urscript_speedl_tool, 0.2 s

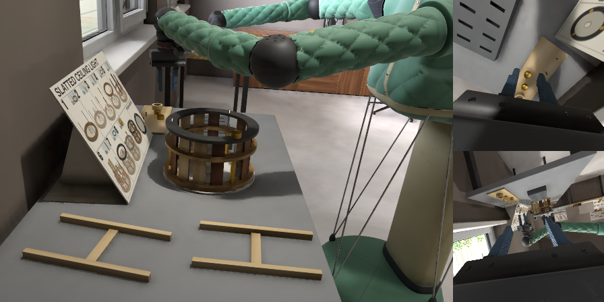R -43 286 1740, -8 42 -90, 100 -1 -9, 66. L -170 356 1289, 1 100 0, -94 1 -33, 36. Camera 1259, 3 41 91, 100 -8 0

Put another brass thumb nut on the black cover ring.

speedl(in_tool([0.001, 0.000, -0.001, 0.00, 0.00, 0.00]), a=5) # right
rq_move(101) # right
speedl(in_tool([-0.178, 0.019, 0.126, 0.00, 0.04, -0.98]), a=5) # left
rq_move(171) # left
